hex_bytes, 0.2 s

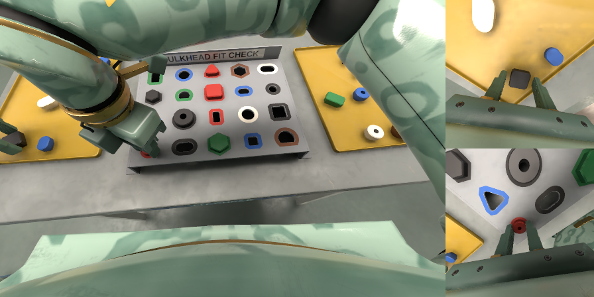R -143 297 136, -1 100 0, 91 1 -41, 24. L -451 329 170, 0 100 -1, 57 -1 -82, 50. Base. Head -2 66. Camera 357, 0 91 41, 100 0 0

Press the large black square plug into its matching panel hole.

802801838800800800FFF8057FD801800800800E94800800800800800
